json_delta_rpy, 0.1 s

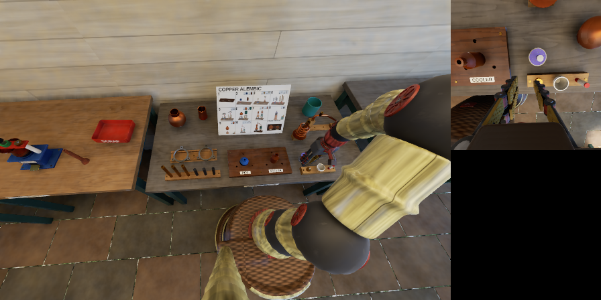R 347 -268 116, 1 1 -100, 0 -100 -1, 35. Base. Camera 38 185 873, 47 -3 -88, -6 -100 0

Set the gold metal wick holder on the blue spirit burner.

{"arm": {"position": {"x": -3.4, "y": -9.4, "z": -7.2}}}
